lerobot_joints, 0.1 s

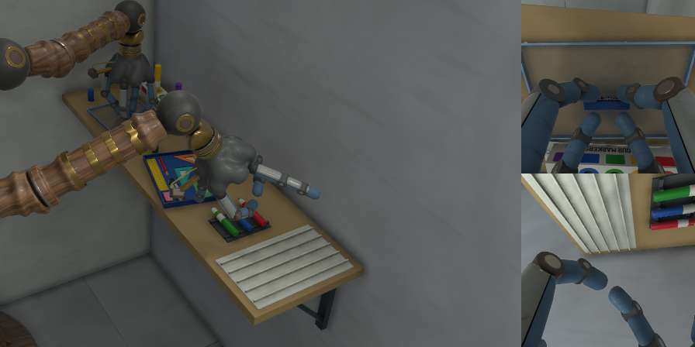R joints 43 6 -38 111 1 -78 -44, 720 -328 930, 61 -8 -79, 62 66 41, 10, tips 0 -15 163, 146 0 158, 0 15 163, -146 0 158. L joints -45 36 82 88 -36 -93 -69, 647 307 795, 0 0 -100, -84 54 0, 37, tips 0 29 178, 28 0 179, 0 -28 179, -28 0 179. Torso joints 475. Camera 152 -1278 1770, 42 70 -57, 89 -44 11
{"right_j1.pos": 43.4, "right_j2.pos": 6.1, "right_j3.pos": -38.2, "right_j4.pos": 111.3, "right_j5.pos": 1.5, "right_j6.pos": -78.0, "right_j7.pos": -44.0, "right_grip.pos": 5, "right_thumb_x.pos": 0.0, "right_thumb_y.pos": -14.7, "right_thumb_z.pos": 162.7, "right_index_x.pos": 145.6, "right_index_y.pos": 0.0, "right_index_z.pos": 157.9, "right_middle_x.pos": 0.3, "right_middle_y.pos": 14.6, "right_middle_z.pos": 162.6, "right_ring_x.pos": -145.8, "right_ring_y.pos": -0.1, "right_ring_z.pos": 157.6, "left_j1.pos": -45.3, "left_j2.pos": 36.2, "left_j3.pos": 82.1, "left_j4.pos": 87.5, "left_j5.pos": -35.8, "left_j6.pos": -92.6, "left_j7.pos": -69.3, "left_grip.pos": 19, "left_thumb_x.pos": 0.0, "left_thumb_y.pos": 28.6, "left_thumb_z.pos": 178.5, "left_index_x.pos": 27.9, "left_index_y.pos": 0.0, "left_index_z.pos": 178.5, "left_middle_x.pos": 0.0, "left_middle_y.pos": -27.9, "left_middle_z.pos": 178.5, "left_ring_x.pos": -27.9, "left_ring_y.pos": 0.0, "left_ring_z.pos": 178.5, "t1.pos": 474.5}

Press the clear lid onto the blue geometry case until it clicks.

{"right_j1.pos": 43.4, "right_j2.pos": 6.1, "right_j3.pos": -38.2, "right_j4.pos": 111.4, "right_j5.pos": 1.5, "right_j6.pos": -78.0, "right_j7.pos": -44.0, "right_grip.pos": 5, "right_thumb_x.pos": 0.0, "right_thumb_y.pos": -14.1, "right_thumb_z.pos": 162.5, "right_index_x.pos": 145.7, "right_index_y.pos": 0.0, "right_index_z.pos": 158.2, "right_middle_x.pos": 0.3, "right_middle_y.pos": 14.1, "right_middle_z.pos": 162.6, "right_ring_x.pos": -146.1, "right_ring_y.pos": -0.1, "right_ring_z.pos": 157.3, "left_j1.pos": -45.2, "left_j2.pos": 35.9, "left_j3.pos": 82.1, "left_j4.pos": 86.9, "left_j5.pos": -35.4, "left_j6.pos": -92.0, "left_j7.pos": -69.1, "left_grip.pos": 16, "left_thumb_x.pos": 0.0, "left_thumb_y.pos": 24.6, "left_thumb_z.pos": 178.5, "left_index_x.pos": 23.9, "left_index_y.pos": 0.0, "left_index_z.pos": 178.5, "left_middle_x.pos": 0.0, "left_middle_y.pos": -23.9, "left_middle_z.pos": 178.5, "left_ring_x.pos": -23.9, "left_ring_y.pos": 0.0, "left_ring_z.pos": 178.6, "t1.pos": 474.6}
